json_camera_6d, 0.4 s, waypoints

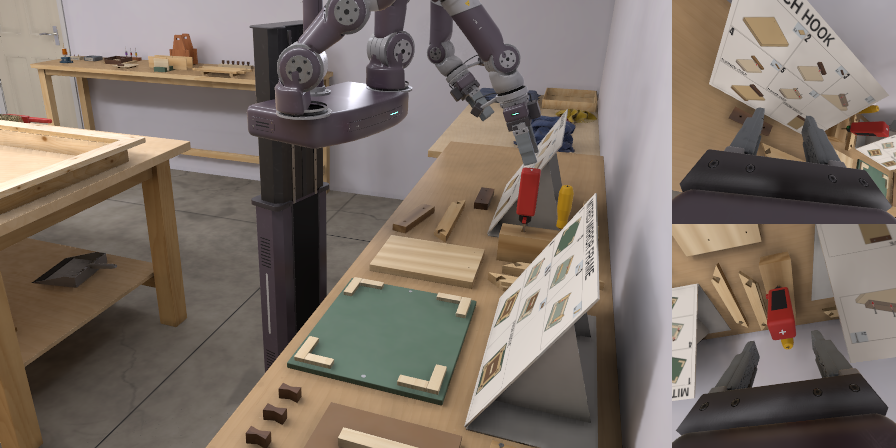R 445 -161 1376, 36 90 25, 33 -38 86, 74. L 434 -319 1739, 58 81 -4, -10 2 -100, 54. Base. Camera 659, 0 -92 -39
{"right": {"position": [0.445, -0.161, 1.376], "rotation": [-0.870, 0.230, 0.437, 0.335, -0.376, 0.864], "gripper": 0.074}, "left": {"position": [0.434, -0.319, 1.739], "rotation": [0.808, -0.582, -0.092, -0.096, 0.023, -0.995], "gripper": 0.054}, "base": [0.000, 0.000, 0.000]}

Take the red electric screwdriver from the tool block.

{"right": {"position": [0.445, -0.160, 1.376], "rotation": [-0.870, 0.230, 0.437, 0.335, -0.376, 0.864], "gripper": 0.074}, "left": {"position": [0.448, -0.313, 1.779], "rotation": [0.797, -0.566, 0.210, 0.226, -0.043, -0.973], "gripper": 0.054}, "base": [0.000, 0.000, 0.000]}
